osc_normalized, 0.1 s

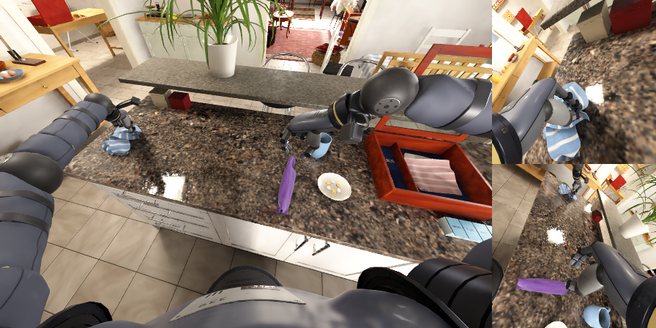R 418 -174 213, 0 1 -100, 66 75 0, 30, tips 15 24 124, 24 69 125, 6 69 125, -10 41 66, -21 39 59. L 757 450 53, 1 1 -100, -92 -40 -1, 0, tips 13 -34 125, 23 -46 124, 8 -50 126, -10 -43 56, -22 -42 51. Base. Head -6 52. Camera 125 -8 546, 62 -6 -78, -10 -100 0

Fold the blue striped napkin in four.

[0.000, 0.000, 0.000, 0.000, 0.000, 0.000, 0.38, 0.000, 0.000, 0.000, 0.000, 0.000, 0.000, 0.000, 0.000, 0.000, 0.000, 0.000, 0.000, 0.000, 0.000, 0.000, -0.023, -0.005, 0.052, 0.000, 0.000, -0.007, 1.00, 0.000, 0.000, 0.000, 0.000, 0.000, 0.000, 0.000, 0.000, 0.000, 0.000, 0.000, 0.000, 0.000, 0.000, 0.000, 0.000, 0.000, 0.000, 0.000, 0.000]
